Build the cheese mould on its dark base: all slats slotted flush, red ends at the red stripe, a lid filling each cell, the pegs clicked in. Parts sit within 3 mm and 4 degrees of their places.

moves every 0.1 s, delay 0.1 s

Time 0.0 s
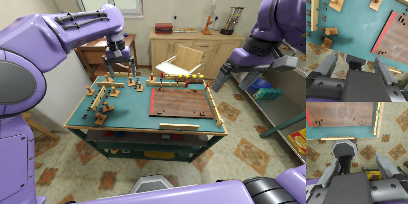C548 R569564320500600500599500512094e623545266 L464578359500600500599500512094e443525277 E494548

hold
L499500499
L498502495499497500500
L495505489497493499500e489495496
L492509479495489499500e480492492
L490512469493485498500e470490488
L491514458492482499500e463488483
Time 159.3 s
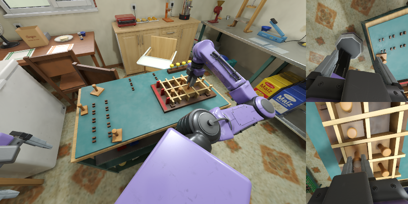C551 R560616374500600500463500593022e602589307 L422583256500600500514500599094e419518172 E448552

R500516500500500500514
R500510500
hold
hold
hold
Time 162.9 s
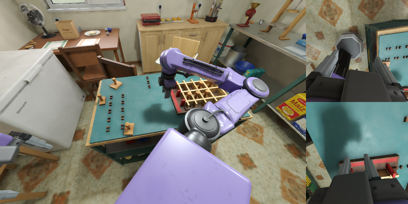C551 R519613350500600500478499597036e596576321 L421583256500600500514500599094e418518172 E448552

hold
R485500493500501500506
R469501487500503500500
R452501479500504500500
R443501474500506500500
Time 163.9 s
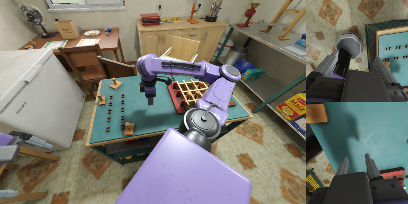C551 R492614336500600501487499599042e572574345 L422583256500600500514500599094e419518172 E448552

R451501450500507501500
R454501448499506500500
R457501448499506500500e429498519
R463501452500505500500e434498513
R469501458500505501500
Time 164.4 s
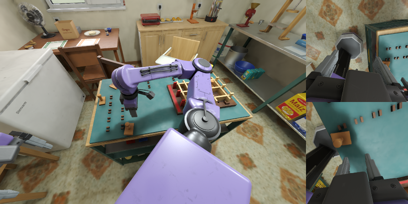C551 R476614318500600501495499600042e551573353 L422583256500600500514500599094e419518172 E448552

R479500471
hold
hold
hold
R500500499
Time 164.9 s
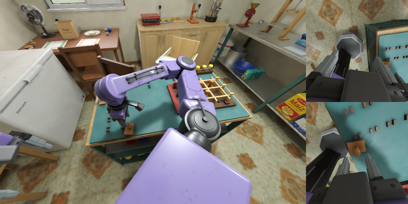C551 R468614307500600501499499600042e536572355 L422582256500600500514500599094e419518172 E448552

hold
R500501499
R500509500
R500519501
R500529501
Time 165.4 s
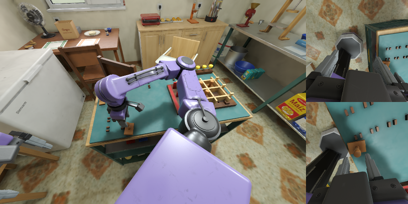C551 R468616307500600501499499600042e536573355 L422582256500600500514500599094e419518172 E448552

R500534500e503520500
R500530500
R500522500
R500512500
hold
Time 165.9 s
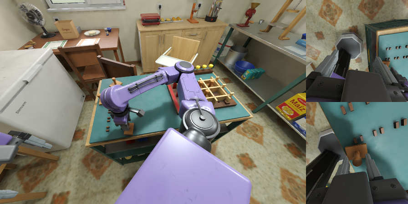C551 R468626307500600501499499600042e536578355 L422582256500600500514500599094e419518172 E448552

hold
R500501500500500500460
R500500500500500500460
R500501500500500500477
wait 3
R501483500
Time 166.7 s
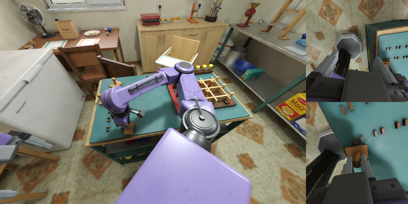C551 R468627307500600501499499600022e537579355 L422582256500600500514500599094e419518172 E448552

R502464503
R508447511
R515441520500499500500e524475498
R525446531e538483495
R533453541500498499500
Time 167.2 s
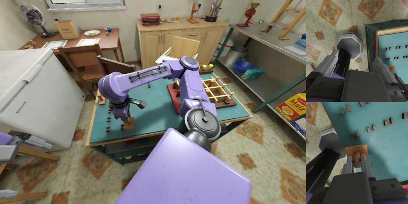C551 R471610312499600501498499600022e543571354 L422582256500600500514500599094e419518173 E448552

R540463548500497499500
R544470551500497499500
R548477551500497499500
R552482550500497500500
R556487548500497500500
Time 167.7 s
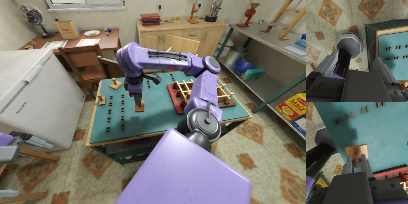C551 R485599329499600500495500600022e560570350 L422583256500600500514500599094e419518172 E448552

R559491546500497499500
R561494544501497499500
R563497542500497499500
R564499541500497499500
R565501540500497499500e540510459
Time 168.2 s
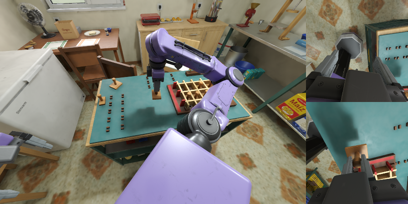C551 R507596347499600500491500600022e582575338 L422583256500600500514500599094e419518172 E448552

R565503539500497499500e535503459
R566505538501497499500e532499458
R566506537501497499500e529495459
R567508536501497499500e523495462
R567510536501497499500e519496466
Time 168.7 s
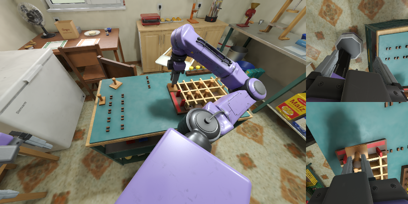C551 R531597362499600500487500599022e596577322 L422582256500600500514500599094e419518172 E448552

R567512535501497499500e514500471
R566515534501497499500e510506478
R564519532500497499500e508507482
R556523528500497499500e505511487
R546525522
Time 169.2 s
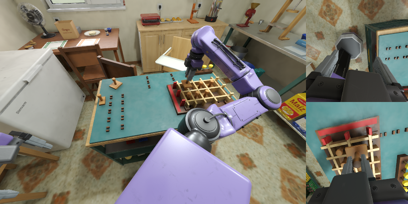C551 R556602375499600500483500599022e601577312 L422582256500600500514500599094e419518172 E448552

R530519514
R516512508
hold
hold
hold
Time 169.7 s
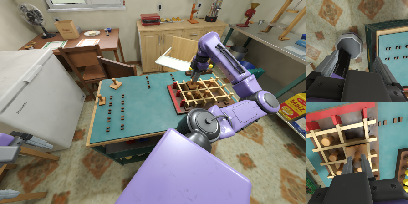C551 R565609380500600500481500598022e602582309 L422583256500600500514500599094e419518172 E448552

hold
R501502500502500504500
R501504500504500508500
R501506500
R501506499
R503504498
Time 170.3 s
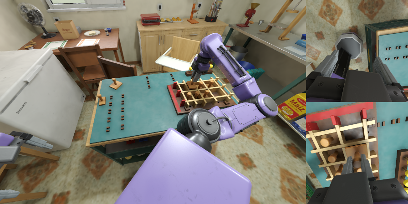C551 R566610380494600503482496598022e603586307 L422583256500600500514500599094e418518172 E448552

R503502498
R501503499498500496500
R499504500497500493500
R497504501497500493500
R498503501498500495500
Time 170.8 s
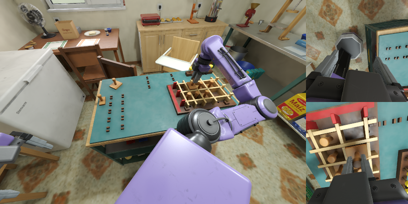C551 R566611380497600502482498598022e602584308 L421583256500600500514500599094e418518172 E448552

R499501500
hold
hold
hold
R499508501
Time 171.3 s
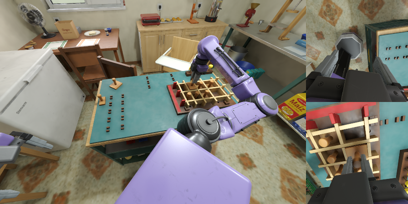C551 R566612380500600500482499598022e602584309 L422583256500600500514500599094e418518172 E448552

R499517501
R499524501
R499526500
R500522500
R500516500500500500514
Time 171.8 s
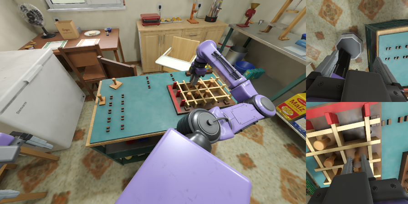C551 R566619380500600500482500598022e602588307 L422583256500600500514500599094e418518172 E448552

R500509500
hold
hold
hold
hold
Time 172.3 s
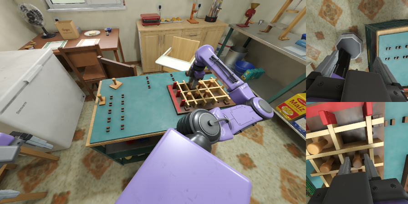C551 R566622380500600500482500598036e602589307 L422583256500600500514500599094e419518172 E448552

R497484499
R492469499500500500506e500484508
R475462497500499500500
R457466494
R439476491
R429484490500499500500
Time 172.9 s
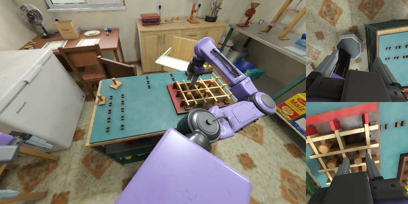C551 R560612379500600501481499598042e601583311 L421582256500600500514500599094e419518172 E448552

R424490489
R422494489
R422496488500499501500
R421498489500499501500
R421500489500498501500
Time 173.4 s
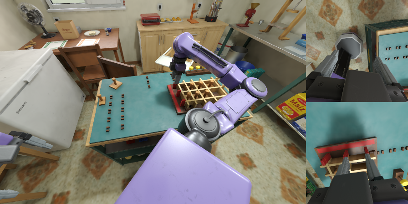C551 R532608375500600501480499598042e594576324 L422582256500600500514500599094e419518172 E448552

R421501489
R421501489
R421501489500499500500
R421502488
R421503488500499500500
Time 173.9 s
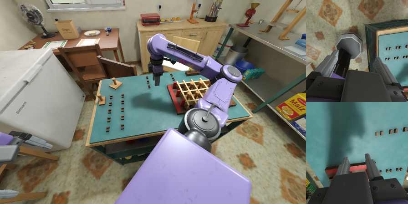C551 R499608370500600500478500598042e573574344 L422582256500600500514500599094e419518172 E448552

R421504489500499501500
R421504489
R422504490500499501500
R421504489
R421505490501498501500e428498509
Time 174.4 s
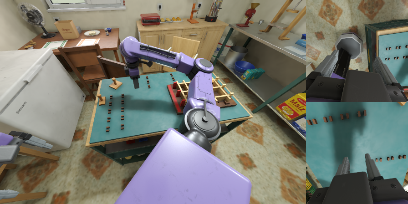C551 R472609366500600500477500597042e552573353 L422582256500600500514500599094e419518172 E448552

R421505490e425502504
R421506490
R422506490
R422507489500499501500
R423507490
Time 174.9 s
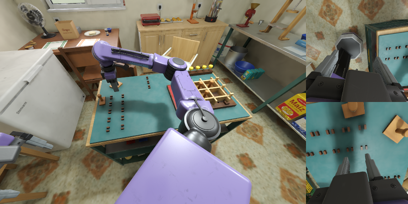C551 R442612361500600500476500597042e523574354 L422583256500600500514500599094e419518172 E448552

R429506491501499501500e429500474
R440505493e439502472 Le501503500
R459503495
hold
hold
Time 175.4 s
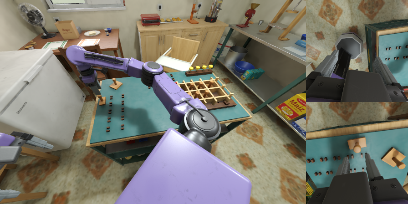C551 R415614357500600500475500597042e496573343 L422583256500600500514500599094e419518172 E448552

hold
hold
hold
hold
hold
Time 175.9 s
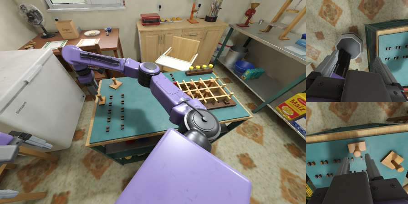C551 R414614357500600500475500597042e496573343 L422582256500600500514500599094e419518172 E448552

R500509501
R500519502
R500531502
R500535501
R500531501
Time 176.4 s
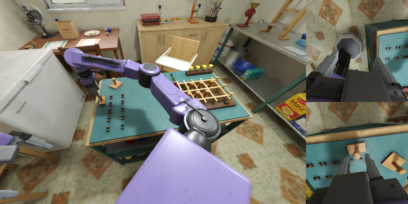C551 R414620358500600500475499597042e496576344 L422582256500600500514500599094e419518172 E448552

R500522500
Re501508500
hold
hold
R500501500500500500460
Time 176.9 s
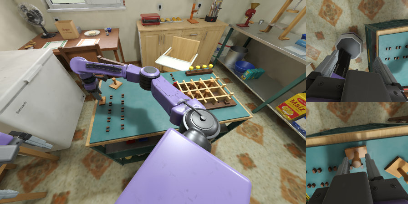C551 R414627358500600500475499597042e497579344 L422582256500600500514500599094e419518172 E448552

R500501500500500500460
R500501500500500500460
hold
hold
hold
R501482500
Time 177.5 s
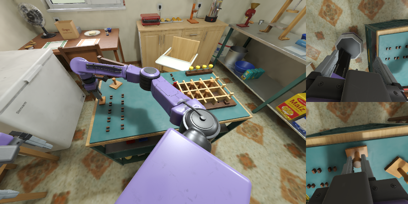C551 R414627358499600501475499597022e496579344 L422583256500600500514500599094e419518172 E448552

R505463500
R515445502e511475507
R529439503e524475512
R544444506
R556452508
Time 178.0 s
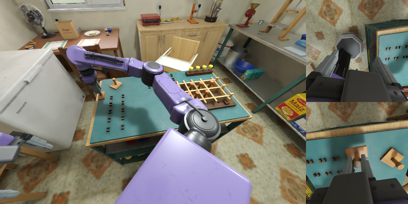C551 R420610359499600501475499597022e503571347 L422583256500600500514500599094e419518173 E448552

R565462509499501499500
R571469509
R574476509e568491513
R576480509499501499500e569497509
R577485509499502499500e570500504
